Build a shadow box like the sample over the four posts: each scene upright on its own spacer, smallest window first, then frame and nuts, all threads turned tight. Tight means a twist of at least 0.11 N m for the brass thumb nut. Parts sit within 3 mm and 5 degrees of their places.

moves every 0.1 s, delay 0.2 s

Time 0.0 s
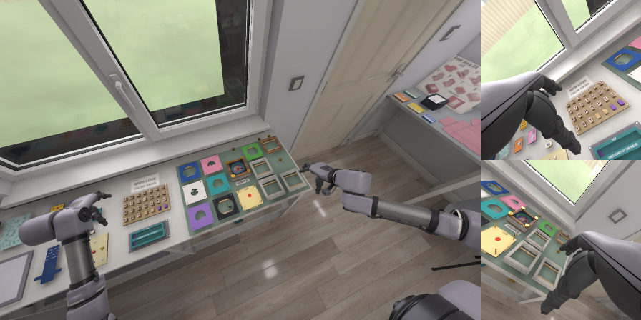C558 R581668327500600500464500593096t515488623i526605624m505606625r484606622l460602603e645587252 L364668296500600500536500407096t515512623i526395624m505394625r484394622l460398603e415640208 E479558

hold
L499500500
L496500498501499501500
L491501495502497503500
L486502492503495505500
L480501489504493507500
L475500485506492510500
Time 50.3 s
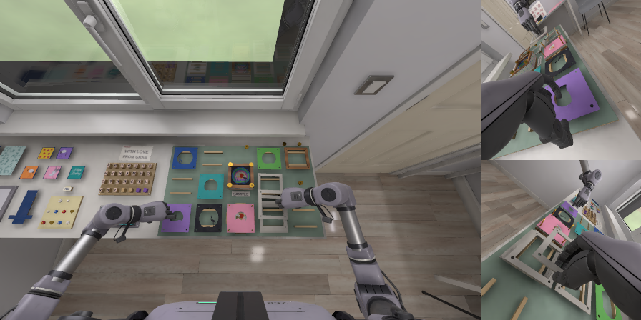C568 R549680268500600501400500499009t515536624i522560625m505559625r488542556l472540551e596642199 L415694259500600500401500483027t515483609i524425609m505456574r489460566l473462559e375614189 E500569

R453503485499499501500
R457503488499499501500
R463502490500499501500
R473501493
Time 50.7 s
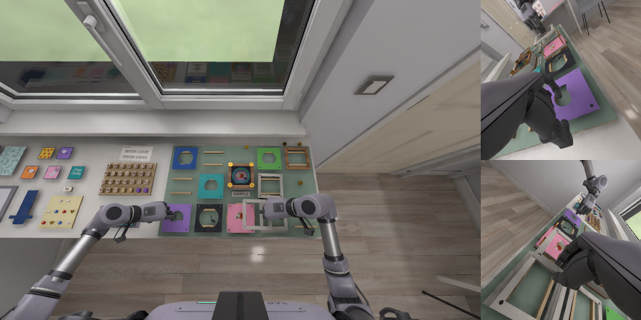C568 R530681260499600500400499498009t515536624i522560625m505559625r488542556l472540551e578648190 L415694259500600500401500483027t515483609i524425609m505456574r489460566l473462559e375614189 E500569

R484501496
R493500498
hold
hold
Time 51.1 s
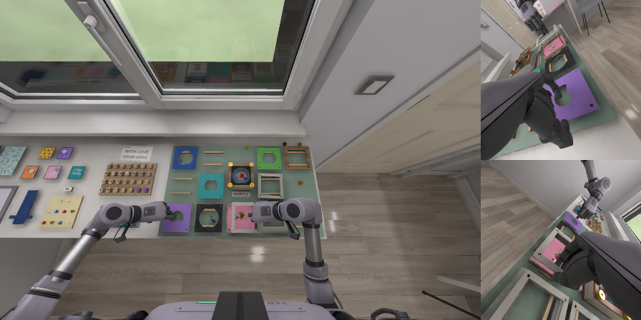C568 R520681257499600500400499497009t515536624i522560625m505559625r488542556l472540551e560650186 L415694259500600500401500483027t515483609i524425609m505456574r489460566l473462559e375614189 E500569

hold
R496503500 L500506500
R492505500499500501500 L500512500
R490506500 L500513500
R490505501 L500511500
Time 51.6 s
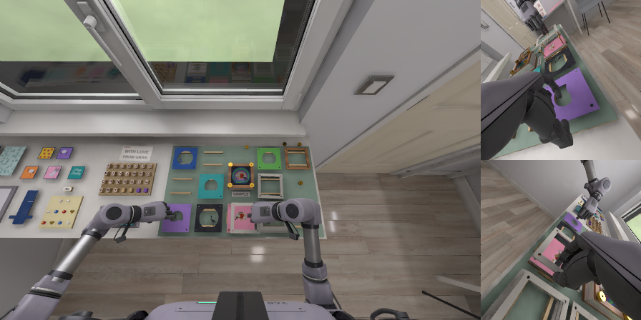C568 R519682257499600500400499497009t515536624i522560625m505559625r488542556l472540551e559650186 L415695259500600500401500483027t515483609i524425609m505456574r489460566l473462559e376615188 E500569

R493504501500500501500 L500507500
R496503500
R499503500
R499504500i499492497r500501500
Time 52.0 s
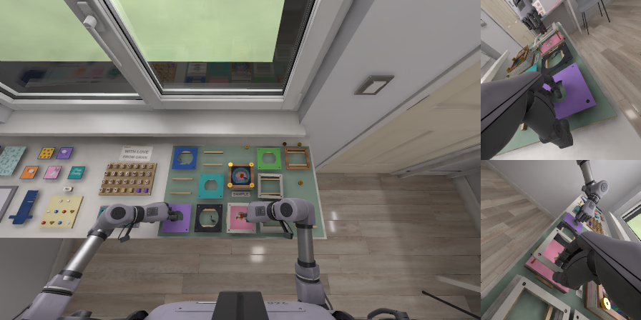C568 R515684257497600499400497497009t515536624i522560625m505559625r488542556l472540551e553650186 L415699259500600500402500483027t515483609i524425609m505456574r489460566l473462559e379619188 E500569

R500505500
R500505500
R500503500
hold
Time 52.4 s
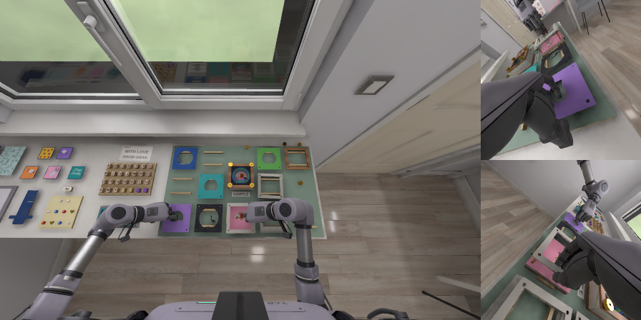C568 R515686257497600499400497497009t515536624i522560625m505559625r488543556l472540551e553650185 L415700259500600500401500483027t515483609i524425609m505456574r489460566l473462559e380620188 E500569

hold
R500505500
R500510500
R500513500
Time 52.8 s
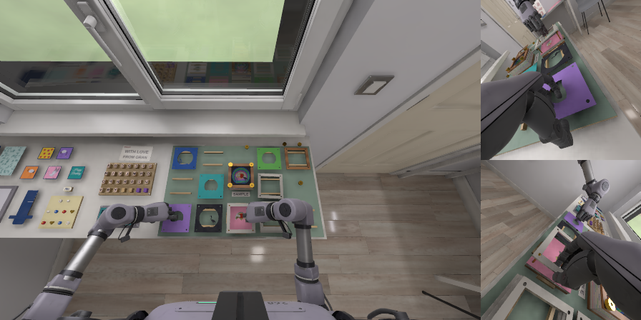C568 R515686257497600499400497497009t515535625i522560625m505559625r488543556l472540551e553650185 L415699259500600500401500483027t515483609i524425609m505456574r489460566l473462559e380620188 E500569

R500513500
R501510500
R501506500
R501504500
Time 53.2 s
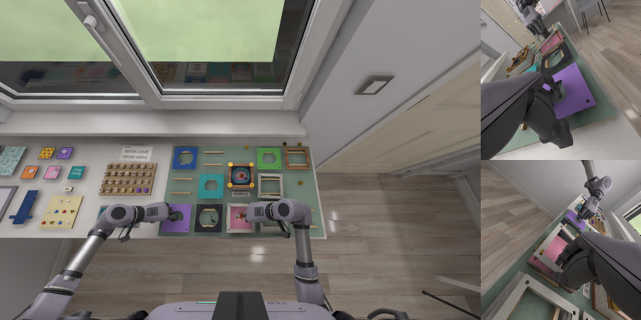C568 R515691257497600499400497497009t515535625i522560625m505559625r488543556l472540551e553649185 L415699259500600500401500483027t515483609i524425609m505456574r489460566l473462559e379620188 E500569

Rt501510496i500497499
hold
hold
R499499500t500503499i500499500m500499500 Lt500495500i500503500
Rt500500501i500499500m500499500 Lt500494500i500505500
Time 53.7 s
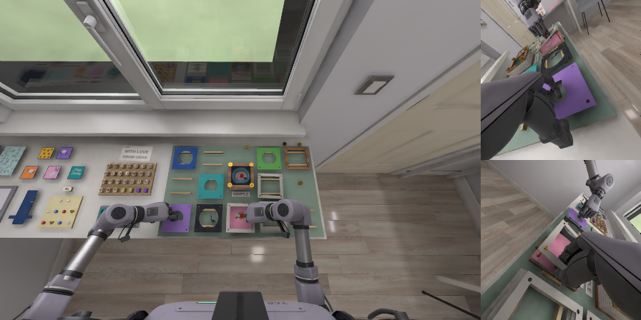C568 R515693257497600499400497497000t515543622i521555623m505553623r488543556l472540551e554649184 L415700259500600500401500483027t515483609i524425609m505456574r489460566l473462559e379620188 E500569

R499498500t500499500i500501500m500501500
Li500505500
R500498500t500500499i500502500m500502500 Lt500498499i500505500
R500498500t500499500i500502500m500502500 Li500505500
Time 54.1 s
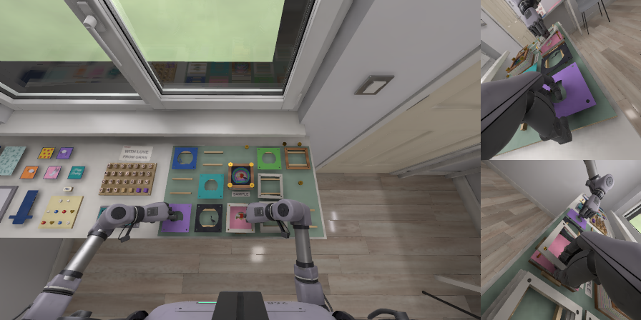C568 R515692257497600499400497497000t515541623i521556624m505554623r488543556l472540551e553649184 L415699259500600500401500483020t515477609i523429609m505456574r489460566l473462559e379620188 E500569

R500494500t500495500i500505500m500506500 Lt500498500i500505500
R500488501t500488501i501509501m500509501r500498505l500499504 Lt500497500i500500501
R504478505t500488501m500509502r500497506 L500500500t500499500i500501499r500500499
R510471511t500492501i500505501m500506502r500497507l500499505 Lt501498499i500503498m500500497r500500497l500500498
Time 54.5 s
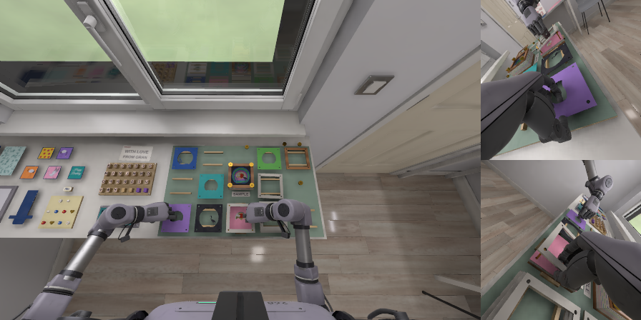C568 R515691257497600499400497497006t515538623i522560623m505558623r488543556l472540551e553649184 L415699259500600500401500483016t515476608i523434610m505456574r489460566l473462559e379619188 E500569

R522478522m500504501r500499505l500499504 Li500504498
R530491530500500499500t500498501i500501501m500502501r500500504l500499504 Lt500496499i499505499m500500497r500500497l500500497
R535500535500501499500 Lm500500497r500500497
R536502537500502499500 Lm500500497r500500497l500500498
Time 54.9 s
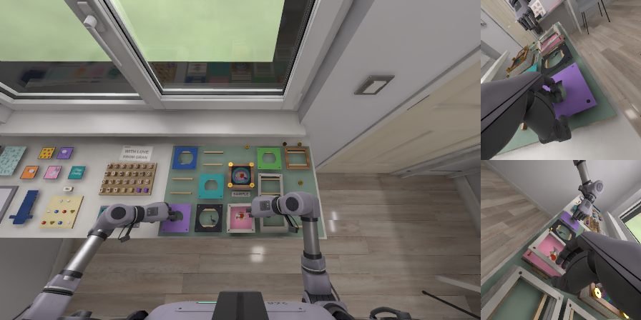C568 R521681263497600500400497497024t515528624i522566625m505567625r489540564l473538558e560651191 L415699259500600500401500483015t516475608i523435609m505456571r489460563l473462558e379619188 E500569

R536503536m500499500 Lm500500497r500499497l500500498
R536503536501501499500
R534506534501501499500 Lm500500497l500499498
R531510532501502498500
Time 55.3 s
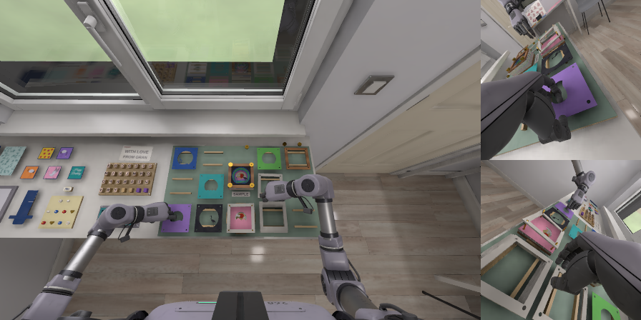C568 R537682279498600499400498499025t515527625i522567625m505567626r489540566l473538559e577650206 L415699259500600500402500483014t516475608i523435609m505456568r489459560l473462555e379619188 E500569

R526515527
R520517520
R513515513
R508510508
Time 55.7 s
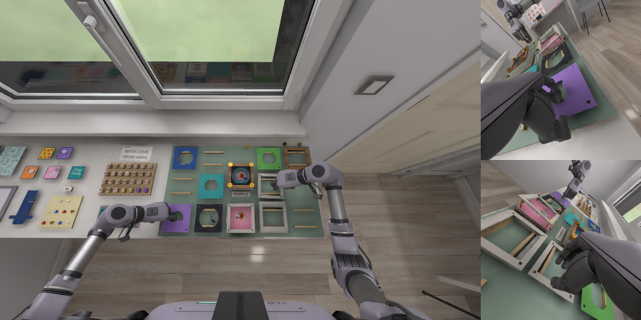C568 R549687291499600500400499501025t515527625i522567625m505567626r489540566l473538559e585647217 L415699259500600500402500483014t515475608i523435609m505456565r488459559l473461553e379619188 E500569

hold
hold
hold
hold
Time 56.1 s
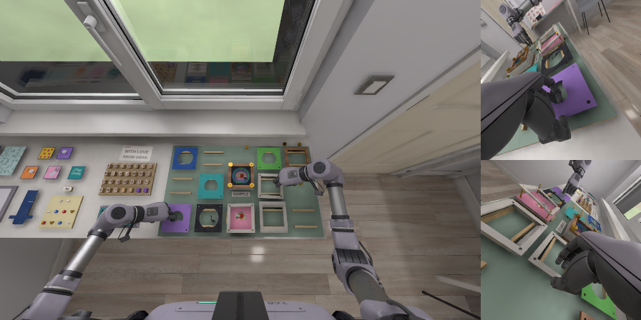C568 R552690294500600500400500501025t515527625i522567625m505567626r489540566l473538559e586646220 L415699259500600500401500483014t515475609i523435609m505456565r488459559l473461553e379619188 E500569

hold
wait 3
L500495500
L502487500
L509475500
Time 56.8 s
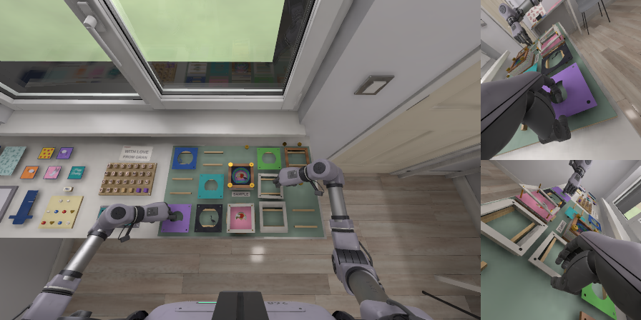C568 R552690294500600500400500501025t515527625i522567625m505567626r489540566l473538559e586646220 L415699259500600500402500483014t515475609i523435609m505456565r488459559l473461553e379619188 E500569

L519469500
L534473500
L547481500499500499500
L553487500
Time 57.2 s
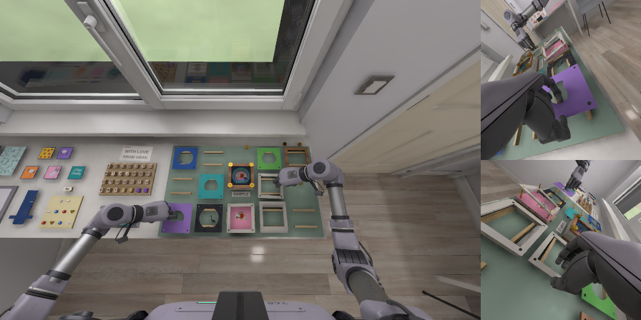C568 R552690294500600500400500501025t515527625i522567625m505567626r489540566l473538559e586646220 L421689259499600500401499483014t515475608i522436610m505456565r488459559l473461553e374613189 E500569

L553489500498500499500
L551493500
L551496501498500499500
L551499500
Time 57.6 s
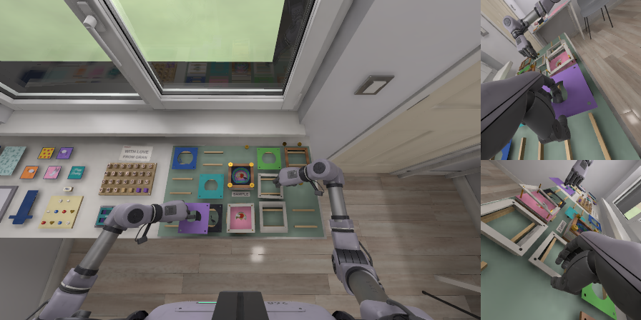C568 R552690294500600500400500501025t515527625i522567625m505567626r489540566l473538559e586646220 L443683259500600498401500483014t515475608i522436610m505456565r488459559l473461553e384625188 E500569

L552501501498500499500
L550502500
L549502500499500499500
L544502500499500499500
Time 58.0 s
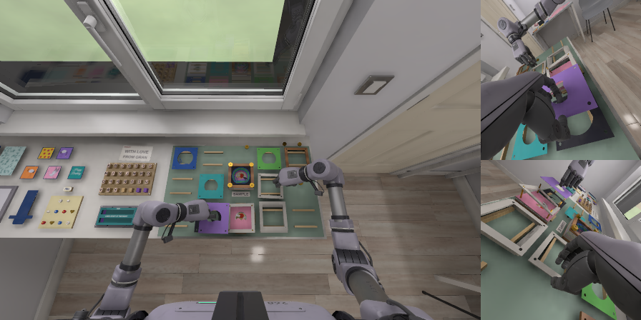C568 R552690294500600500400500501025t515527625i522567625m505567626r489540566l473538559e586646220 L464683259501600496402500483014t515475608i522436610m505456565r488459559l473461553e410642186 E500569

L538501500
L527501500
L516500500499500500500
L507500500
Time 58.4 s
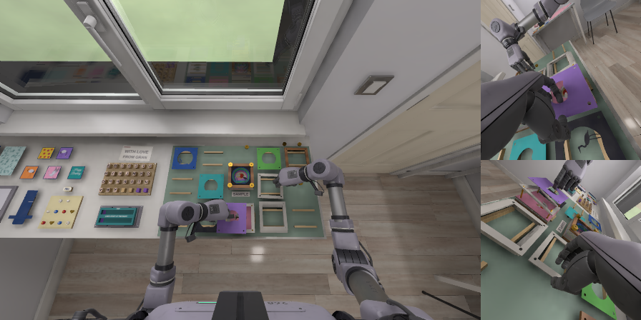C568 R552690294500600500400500501025t515527625i522567625m505567626r489540566l473538559e586646220 L482684258502600495402501483014t515475608i522436610m505456565r488459559l473461553e438649185 E500569

hold
hold
hold
hold
hold
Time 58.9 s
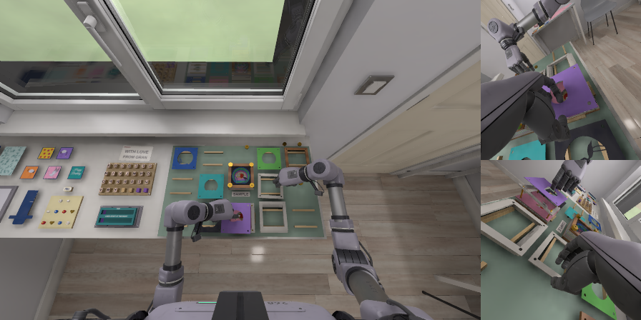C568 R552690294500600500400500501025t515527625i522567625m505567626r489540566l473538559e586646220 L485684258501600494402500483014t515475608i522436610m505456565r488459559l473461553e445649184 E500569

R499507500500503500500 L504503500
R498513500499505500500 L508505500501499500500
R499515499 L511506499501499501500
R499511500 L510505500501499501500
R500507500 L508503501
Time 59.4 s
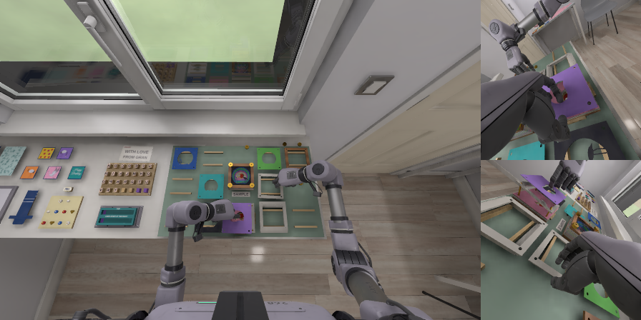C568 R552693294500600500400500504025t515527625i522567625m505567626r489540566l473538559e585647219 L486685258502600494402501482014t515475608i522436610m505456565r488459559l473461553e447649184 E500569

L504503500
L502504499500499500500
L501504500
L500505500
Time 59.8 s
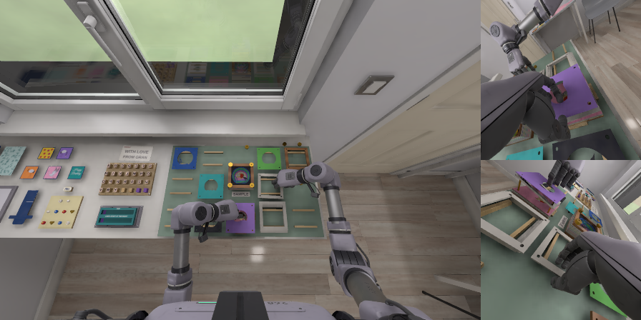C568 R551697294500600499400500505025t515527625i522567625m505567626r489540566l473538559e584647219 L490687258501600495402500481014t515475608i522436610m505456565r488459559l473461553e453648182 E500569

L500505500
hold
L500501500
hold
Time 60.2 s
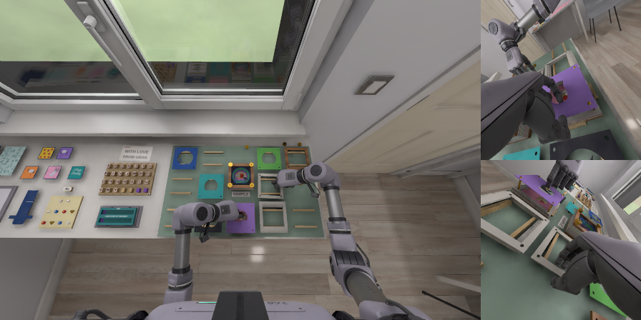C568 R551696294500600499400500505025t515527625i522567625m505567626r489540566l473538559e585647219 L490689258501600495402500481014t515475608i522436610m505456565r488459559l473461553e453648182 E500569

hold
L500505500
L500510500
L500513500t502496498i500503499r500499499l500499500
L500513500
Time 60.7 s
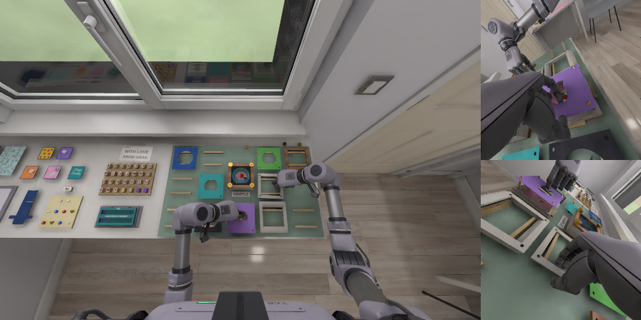C568 R551696294500600499400500505025t515527625i522567625m505567626r489540566l473538559e585647219 L490690258501600495402500481014t515475608i522436610m505456565r488459559l473461553e453648182 E500569

L500510500
L500506500
hold
hold
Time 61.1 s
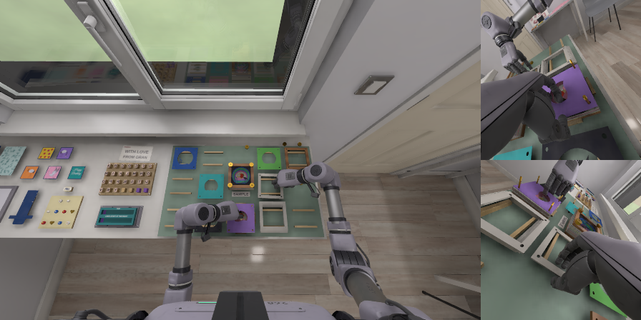C568 R551696294500600499400500505025t515527625i522567625m505567626r489540566l473538559e585647219 L490695258501600495402500481014t515474608i523435610m505456565r488458558l472461553e452648182 E500569

hold
Rt500504500i500496500m500496500 Lt501498499i500502499
Rt500506500i499494500m500494500 Lt500501500i500501500
Rm500494500 L500499500i500499500
Rt500505500i499494500m500494500 L500498500t500501500
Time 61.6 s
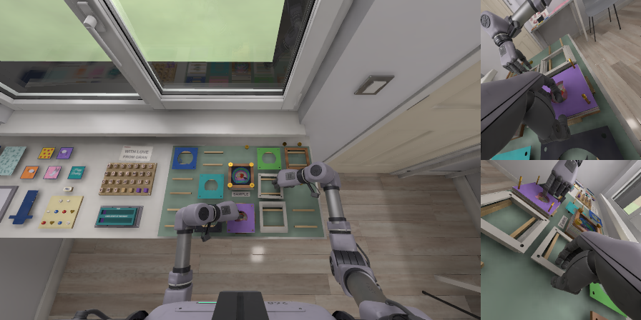C568 R551696294500600499400500505021t515528625i522565626m505564626r489540566l473538559e585647219 L490696258501600495402500481014t515474608i523435610m505456565r488458558l472461553e452648182 E500569

Rt500505500i499494500m500494500 Lt500501500i500498500
Rt500501500i499494500m500499500 L500498500t500502500i500498500
Rt500504499i500498499m500498499 L500494500t500506500i500494500
R500500500t501510497i500496498m500496498r500500499l500500499 L499488501t500505500m500500504r500501504l500501503
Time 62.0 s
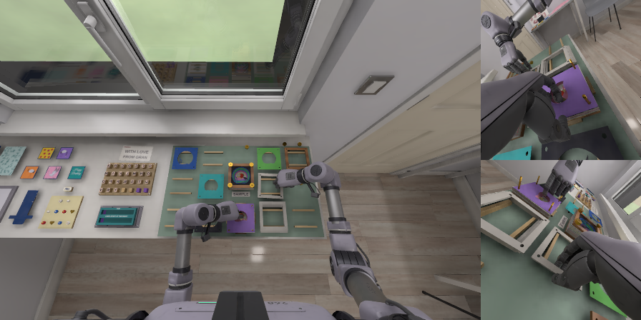C568 R551696294500600499400500505011t515532625i521559626m505558626r489540566l473538559e585647219 L490695258501600495402500481016t515476608i523434610m505456565r488458558l472461553e452648182 E500569

Rt502516495i500494498m500493497r500500497l500500497 L495479506t500502500m500500506r500501505l500501504
Rt502516494i499493497m500492496 L488473512m500500506r500501505l500501504
Rt502516495i499492497r500500497l500500498 L478481523m500500505r500501504l500501503
Rr500500497l500500498 L469493531501500500500l500501502
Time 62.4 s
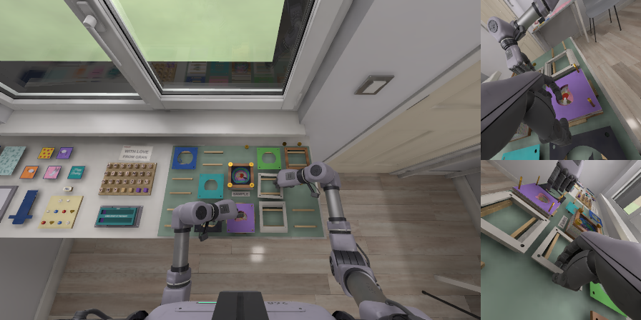C568 R551696294500600499400500505009t515534625i521558626m505558626r489540564l473538557e584647219 L488688260501600495402500480023t515480608i523428610m505457570r489459562l473462557e451648183 E500569

Rl500500498 L464500535
Rr500500497l500500498 L463502536502500500500r500500501l500500501
L463503536
Rr500501497l500501498 L464503535502500501500
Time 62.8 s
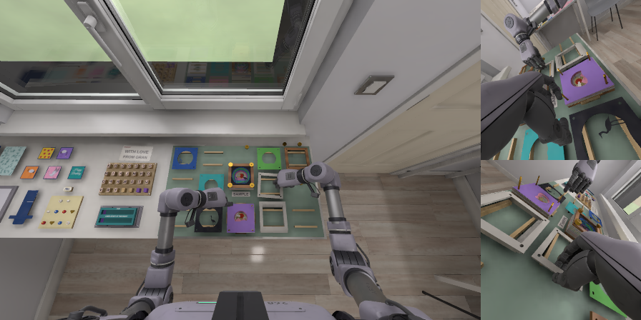C568 R551696294500600499400500505009t515534624i521558625m505558625r489540560l473538555e585647219 L476685273501600496402500481022t515480608i523428610m505457574r489460565l473463559e435651196 E500569

L466506534
L468510533
Rr500501499l500501498 L474514526502500500500
L479516520
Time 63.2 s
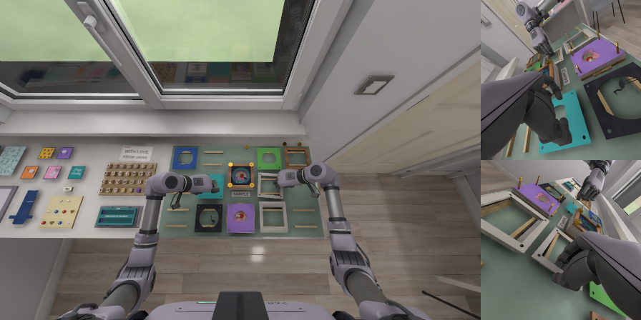C568 R551696294500600500400500505009t515534624i521558625m505558625r488541557l473538553e585647219 L461687288500600498402500481022t515480608i523428610m505457574r489460566l473462560e420649210 E500569

L487514512
Rt501516495r500501499l500501499 L492510508
hold
hold
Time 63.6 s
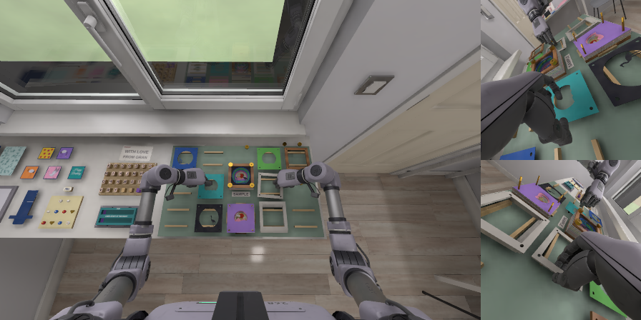C568 R551696294500600499400500505009t515534624i521558625m505558625r488542556l472539551e585647219 L453693296501600500402501481022t515480608i523428610m505457574r489460566l473462560e416647217 E500569

hold
hold
R500494500 L500500500
R500486499
R500476490
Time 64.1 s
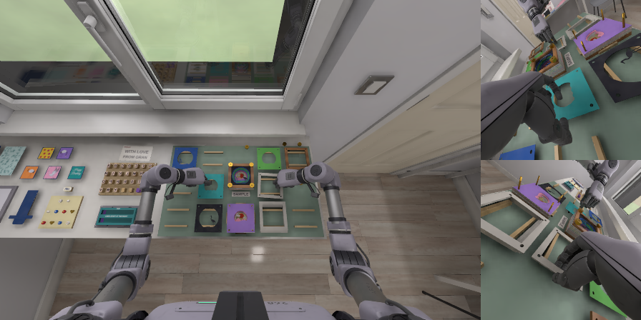C568 R551696294500600499400500505009t515534624i521558625m505558625r488542556l472540550e585647219 L452694296500600500402500481022t515480608i523428610m505457574r489460566l473462560e415647218 E500569

R501471479
R502474464500499500500
R501480454500498500500
R496486448500498501500
